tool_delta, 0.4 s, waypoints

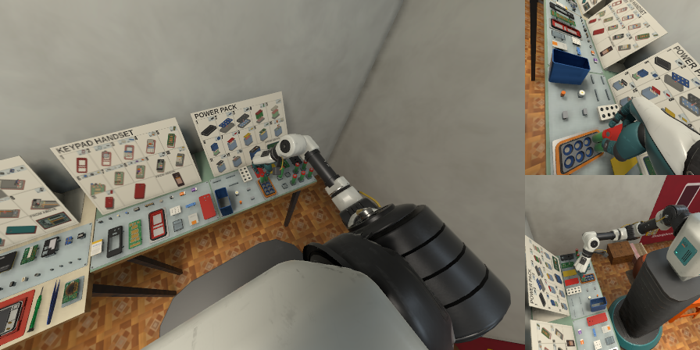R -3 619 446, 0 100 2, -93 0 36, 13, tips 15 28 125, 15 66 126, 6 45 63, -10 42 56, -22 42 51. Base. Head -29 54. Camera 1506, 0 82 58, 100 0 0

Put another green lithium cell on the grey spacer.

R486465490500501501498t500502500i500499499m500499509r500498506l501497508 B500500500 E501500
